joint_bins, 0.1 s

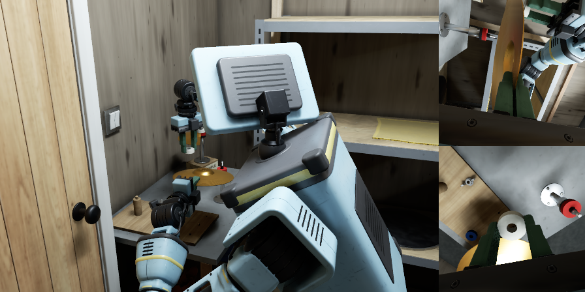R joints 143 57 -90 99 -74 108 -104, 488 -333 231, 0 -1 -100, -52 -85 1, 34. L joints 74 17 -56 119 -100 30 -111, 390 -143 195, 0 -100 7, 1 7 100, 1. Torso joints 373. Base. Camera -47 956 726, 29 -90 -33, -95 -30 -2

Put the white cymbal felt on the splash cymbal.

131 138 130 133 128 136 115 0 130 114 124 118 116 128 134 0 128 128 128 128
